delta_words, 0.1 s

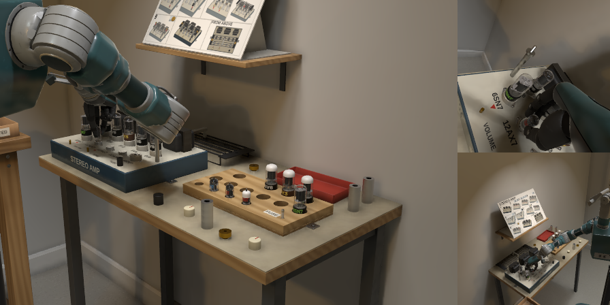R -379 466 1638, 0 100 2, 19 -2 98, 11, tips 14 33 124, 24 59 126, 6 59 125, -10 42 57, -22 41 52. Base. Camera 1361, 0 31 95, 100 -1 0

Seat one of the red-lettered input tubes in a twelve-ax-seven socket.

R down 1 tipaway 0 open 1t500499500i500501500m500501500r500500501l501499500 B500500500
